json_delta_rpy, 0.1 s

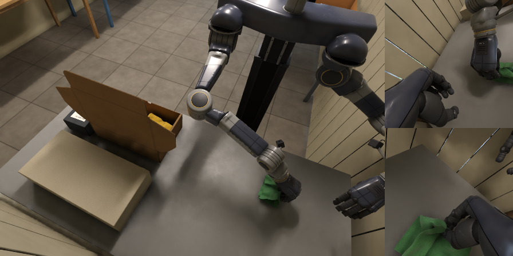R 433 214 825, 0 0 -100, 0 100 0, 0, tips 16 38 124, 21 52 126, 7 50 126, -12 47 121, -27 49 109. L 461 360 963, 7 -6 -100, -76 65 -9, 24, tips 15 -27 124, 21 -66 126, 4 -67 125, -13 -67 121, -27 -69 110. Base. Camera 858 -24 1642, -55 -21 -81, -40 92 4

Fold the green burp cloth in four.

{}
